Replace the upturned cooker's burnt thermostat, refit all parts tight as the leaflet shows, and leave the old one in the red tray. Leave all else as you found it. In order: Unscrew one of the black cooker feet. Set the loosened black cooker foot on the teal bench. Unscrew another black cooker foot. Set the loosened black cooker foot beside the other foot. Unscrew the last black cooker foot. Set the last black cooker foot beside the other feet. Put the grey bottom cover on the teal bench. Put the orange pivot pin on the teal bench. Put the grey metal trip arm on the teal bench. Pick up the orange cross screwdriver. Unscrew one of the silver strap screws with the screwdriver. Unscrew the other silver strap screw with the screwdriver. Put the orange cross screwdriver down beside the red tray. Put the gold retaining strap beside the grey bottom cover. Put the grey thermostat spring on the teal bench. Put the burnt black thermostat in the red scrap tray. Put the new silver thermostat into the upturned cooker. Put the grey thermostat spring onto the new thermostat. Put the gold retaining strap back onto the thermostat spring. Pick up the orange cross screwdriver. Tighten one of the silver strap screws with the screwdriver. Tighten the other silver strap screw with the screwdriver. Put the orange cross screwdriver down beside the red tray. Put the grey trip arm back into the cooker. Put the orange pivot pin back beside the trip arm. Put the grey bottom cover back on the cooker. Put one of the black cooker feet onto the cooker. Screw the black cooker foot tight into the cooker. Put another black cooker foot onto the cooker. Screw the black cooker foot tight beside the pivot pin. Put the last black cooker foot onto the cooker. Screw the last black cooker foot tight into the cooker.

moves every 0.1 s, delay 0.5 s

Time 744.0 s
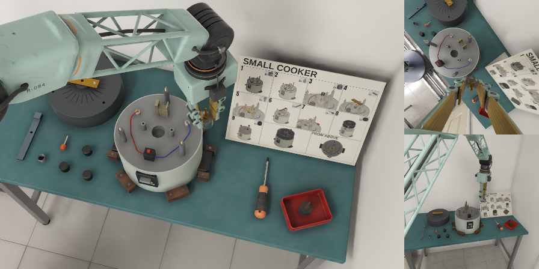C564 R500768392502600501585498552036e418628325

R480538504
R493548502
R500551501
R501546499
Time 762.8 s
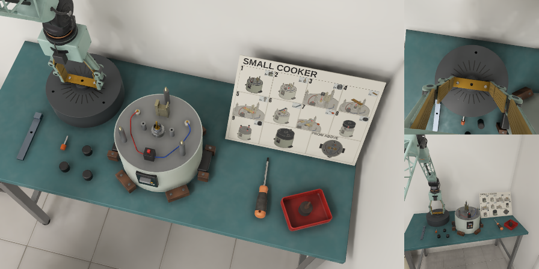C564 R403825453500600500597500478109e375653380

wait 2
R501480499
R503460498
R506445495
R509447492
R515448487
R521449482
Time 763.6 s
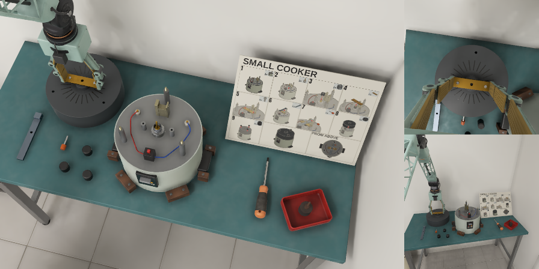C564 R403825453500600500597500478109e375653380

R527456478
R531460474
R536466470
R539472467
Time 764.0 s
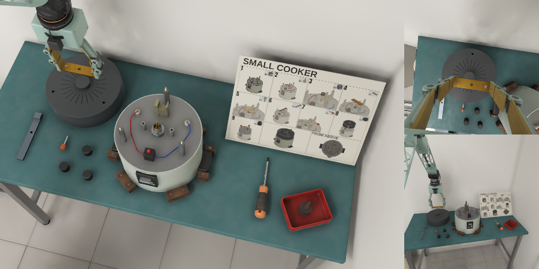C564 R406803451501600501597500478109e374640370

R541478466
R542482465
R544486464
R545490463
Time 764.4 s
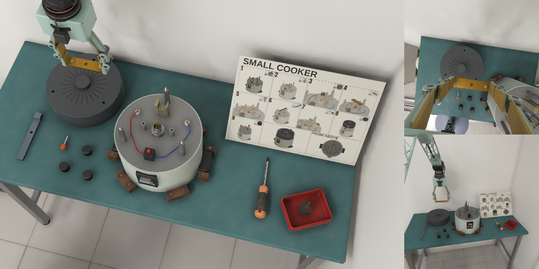C564 R417784441500600501597500478109e377628358

R545493463
R544496463499501499500
R544499463
R543503464
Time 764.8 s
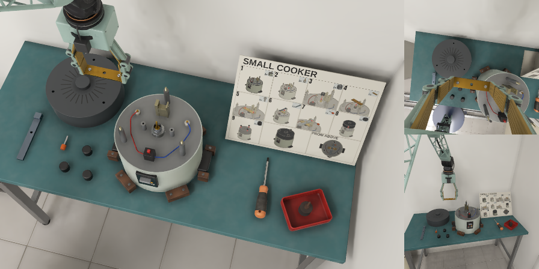C564 R434775427499600501597501478109e384622346

R539512468
R531523475
R518535486
R506539495
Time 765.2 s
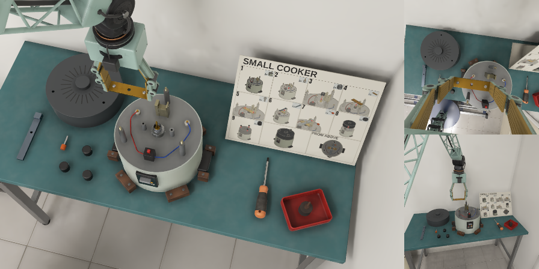C564 R453772411499600501597501477109e393619336

R500527500
hold
hold
R499500501500500500500
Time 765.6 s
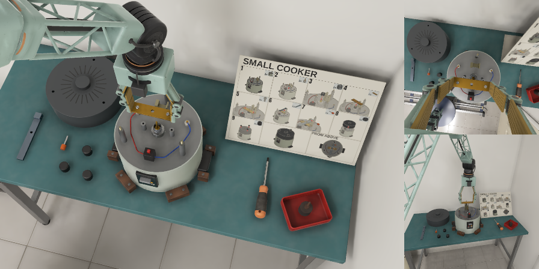C564 R468779399499600501597502477109e403622331

hold
hold
hold
R499503500
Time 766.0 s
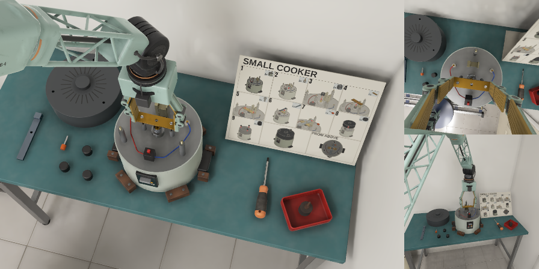C564 R469788398500600500597500477109e407626334

R499507500500499500500
R500510500
R500511500
R500511500
R500510500
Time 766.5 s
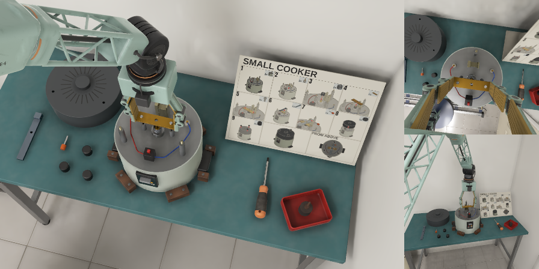C564 R469788399500600500597500477109e407626334

R500510500
R500510500
hold
hold
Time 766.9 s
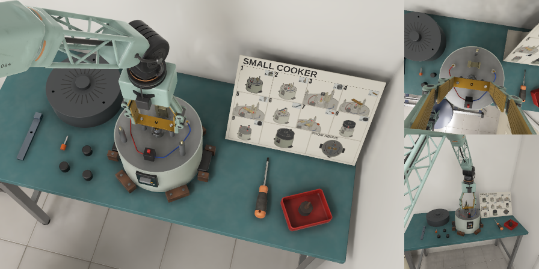C564 R468792399500600500598500478109e408628336

R500501500
hold
R500501500500500500514
hold
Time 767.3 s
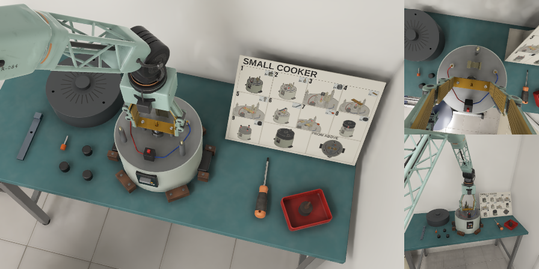C564 R469797399500600500598500478109e409630337

hold
hold
hold
hold
R500489500
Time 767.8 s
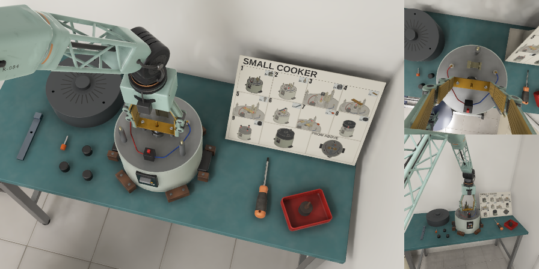C564 R469797399500600500598500478109e410630337

R500477500
R499464500
R502460499
R514463493
R528471487500500500460
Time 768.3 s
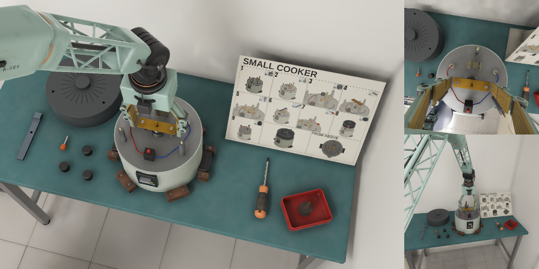C564 R469797399500600500598500478123e410631337

R541485481499499501460
R548494477499499501460
R552500475500499500460
R552501474500499500460
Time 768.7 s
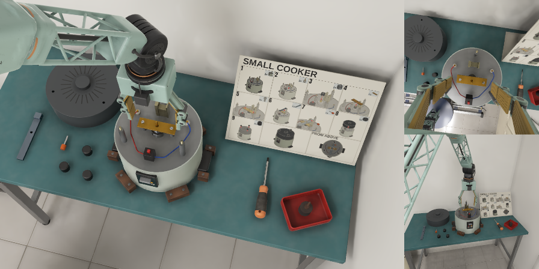C564 R469784398500600500598500478123e405624333

R552501475500499499462
R552504476
R552506475
R551510475499499498500
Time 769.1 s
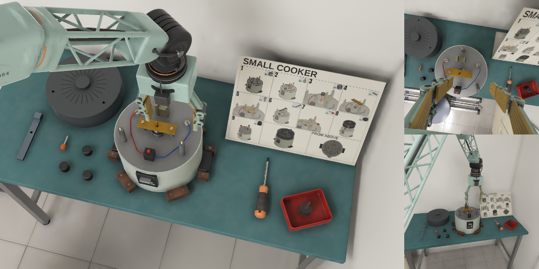C564 R484775391500600500598500479109e411624326

R550518476
R547524478500499498500
R544532479500499498500
R539537481500499498500
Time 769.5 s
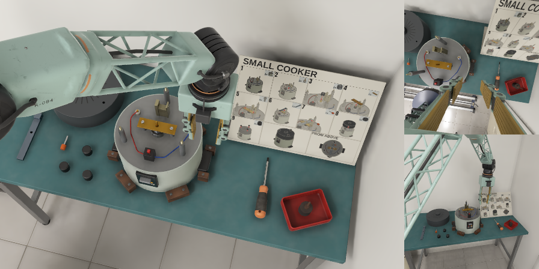C564 R506776381499600501598502480056e424631321

R533544484
R528548487
R521553490
R516555492
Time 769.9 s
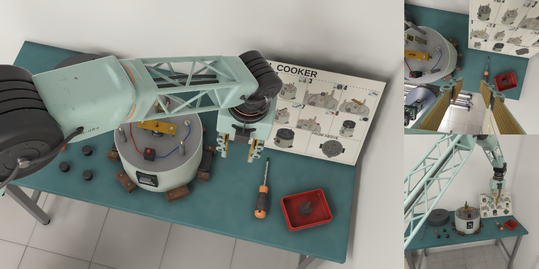C564 R526782371498600500598502481057e438642318

R512556494
R508556497
R504550498
R502539499
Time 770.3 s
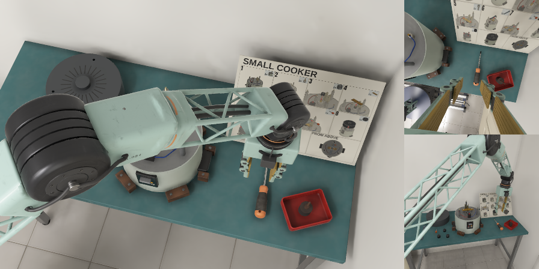C564 R541799364498600500598502482057e451657316

R500522500
hold
hold
hold
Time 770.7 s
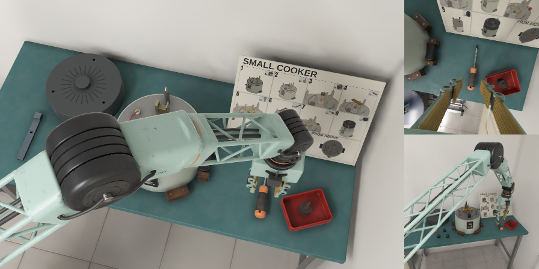C564 R546822361498600500598502482056e460673318

R499505499
R499510498
R500521499
R500528500
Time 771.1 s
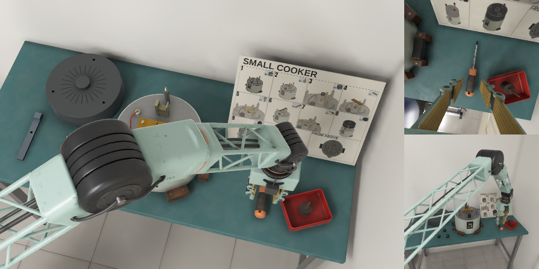C564 R547833361499600500598501482057e462679319

R500524500
R500514500
R500504500
hold
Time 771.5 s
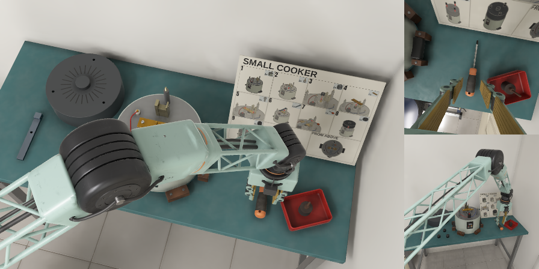C564 R546835360500600500598500482057e462679319

hold
R500500500500500500460
R500500500500500500460
R500500500500500500460
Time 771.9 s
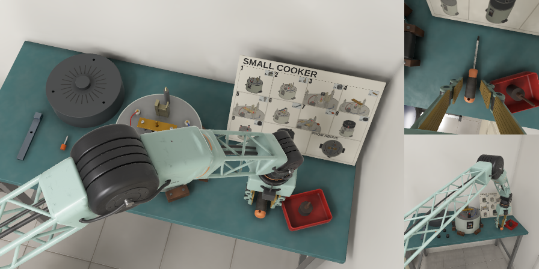C564 R547844360500600500598500482057e465685320

hold
R500500500500500500460
R500500500500500500467
hold
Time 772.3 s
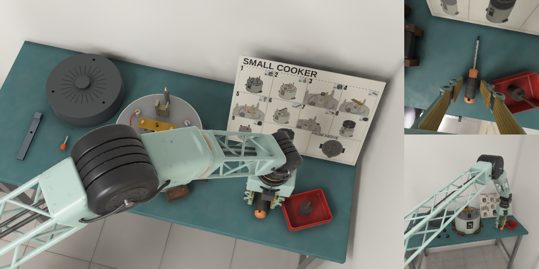C564 R546845360500600500598500482056e465685320

hold
hold
hold
R500494501500501500500
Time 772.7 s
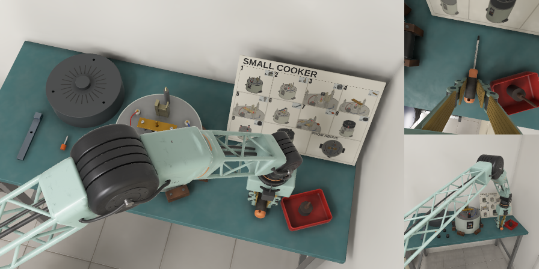C564 R546845360500600500598500482032e464685320

R499488501500503500500
R498491502500506500500
R498501502500508500500
R499509502
R500509500500502500500
R500505500
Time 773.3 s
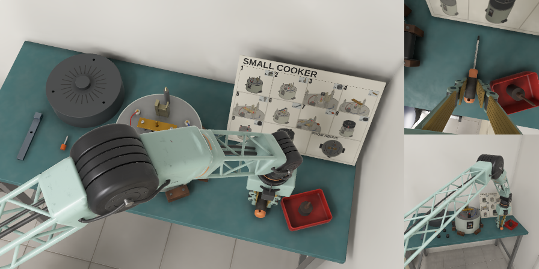C564 R546843360500600500598500481032e464685320

hold
hold
R500500500500500500518
hold
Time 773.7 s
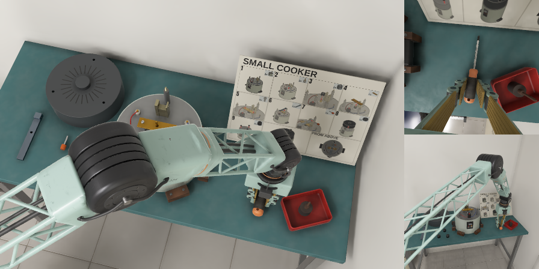C564 R546844361500600500596500473032e464684320

hold
hold
hold
hold
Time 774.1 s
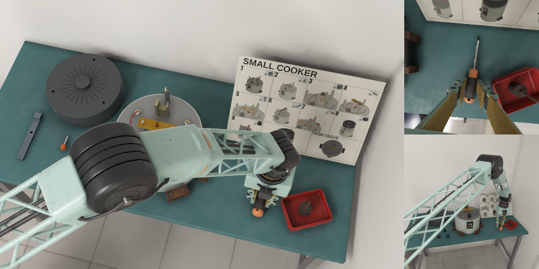C564 R546845361500600500596500473032e464685321

hold
hold
R500491500
R500481500
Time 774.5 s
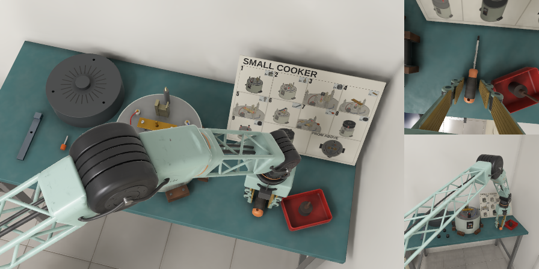C564 R546845361500600500596500473050e464685320

R500475500
R500477500501502501500
R499481500504510504500
R500482500508518507497
R500488500510524510500
R500492499512526512500
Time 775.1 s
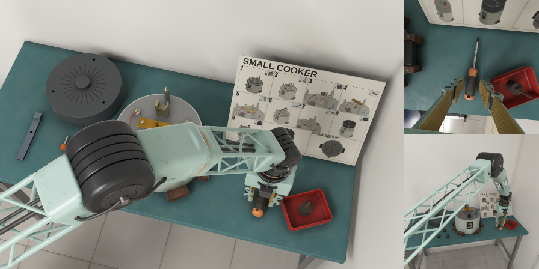C564 R546839361501600500596499473050e463682320

R500494499513527513500
R500494499513527514500
R499495500513527516500
R500495499514526517500
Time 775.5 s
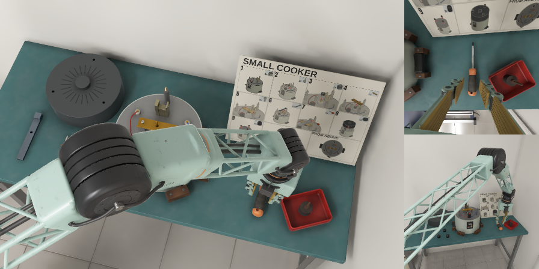C564 R546831361496600508590507456050e463677316

R500494498514525517500
R500493498514525517500
R499495497514525518500
R499496496514524520500
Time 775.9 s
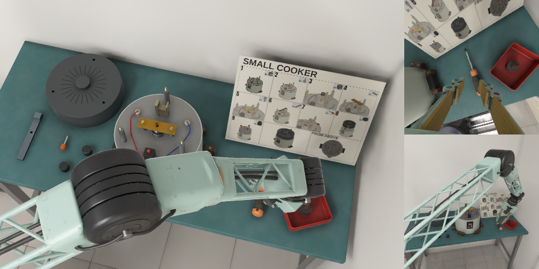C564 R545828361485595527563530428047e467678306

R499498495514523521500
R499499495514522520500
R499501495514522521500
R499503495513522522500
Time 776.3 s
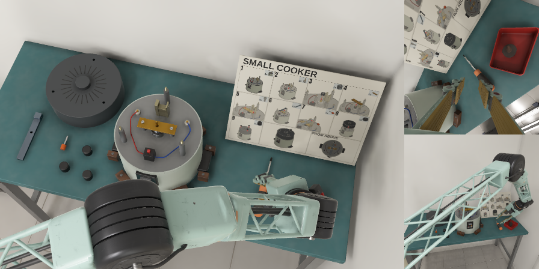C564 R545825361479584550524554419047e473682295

R500505495513521522500
R500505497514521522500
R500507498514520523500
R500506498514520523500
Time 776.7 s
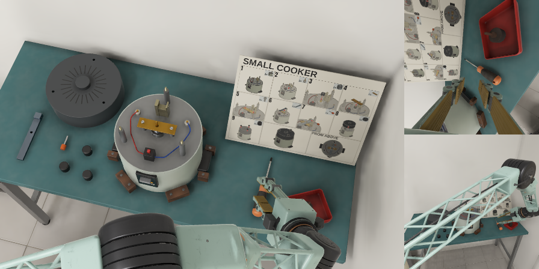C564 R544824359478567571480568429047e477687284

R500507498514520522500
R500507498514520522500
R500507498514519523500
R500507499514518523500
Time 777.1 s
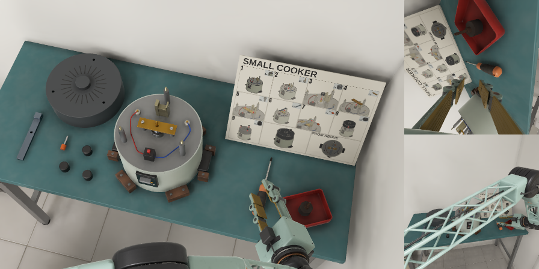C564 R544826358484547587439565454047e482694275

R500507499514519523500
R500508499513519522500
R500511499512517520500
R500514500510513517500
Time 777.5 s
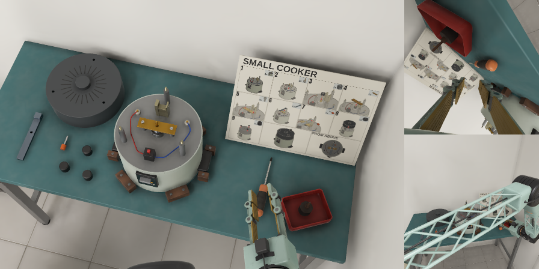C564 R544828357499527596412545486047e485703270

R500511500507508510500
hold
hold
hold
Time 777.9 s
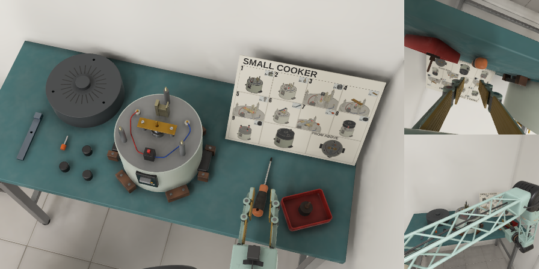C564 R544831356519512597402514517047e486710269

hold
hold
hold
R499504502
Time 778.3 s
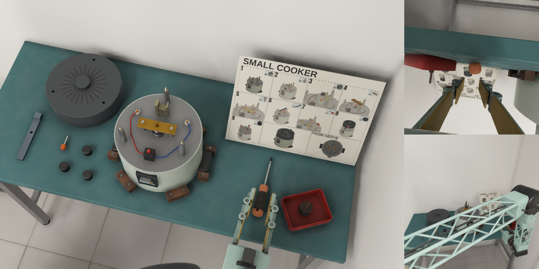C564 R545834356527507596404500527047e487715271

R499510503
R500523502
R501531500
R501527499
R500515499
R500505500
hold
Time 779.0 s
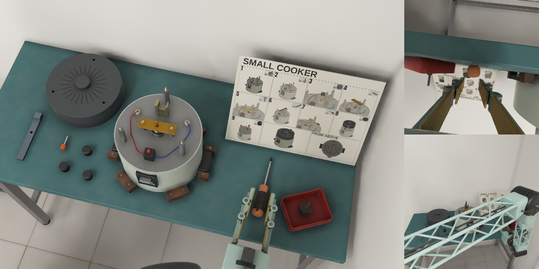C564 R544837357527507596404500527047e488717272

R499500500
R500500500500501500460
R500500500500500500460
R500500500500500500460
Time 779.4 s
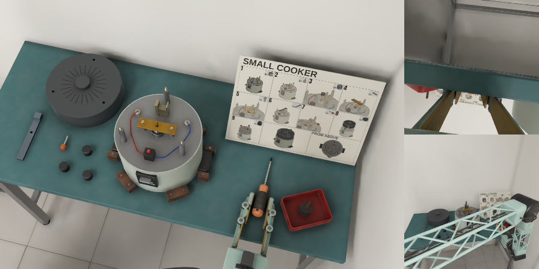C564 R545847357527506596404500527047e489728272

R500500499500500500461
R500500500
hold
hold
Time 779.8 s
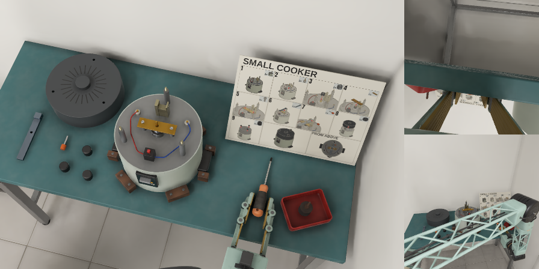C564 R544847357528507596404500528045e489728272

hold
R500490500
R500479500499499499500
R499468501497496492500
R499462501494492483500
R499461501493489477500
